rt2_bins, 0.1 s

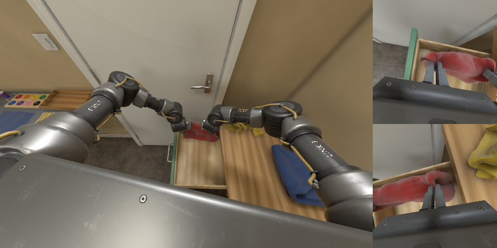R 591 -45 828, 51 -4 -86, 11 -99 11, 5. L 563 117 828, 52 -3 -86, 12 -99 10, 7. Base. Head 12 56. Camera 120 14 1534, 55 12 -83, 21 -98 0

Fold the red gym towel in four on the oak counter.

0 134 129 132 129 123 128 255 134 129 131 129 122 128 239 128 128 128 128 128
